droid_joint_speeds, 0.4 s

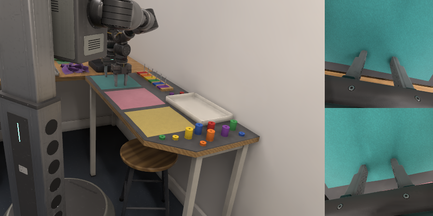R joints 83 -7 -118 66 -62 5 112, 530 4 13, 0 0 -100, 81 -59 0, 47. L joints 83 3 -123 46 -60 17 13, 638 152 13, 0 0 -100, -80 59 0, 47. Torso joints 737. Base. Camera -811 -837 563, 85 35 -40, 42 -90 10

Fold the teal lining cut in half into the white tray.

[0.00, 0.00, 0.00, 0.00, 0.00, -0.01, 0.01, 0.63, -0.01, -0.01, -0.01, -0.02, 0.00, 0.01, -0.01, 0.65, 0.000, 0.000, 0.000, 0.000]
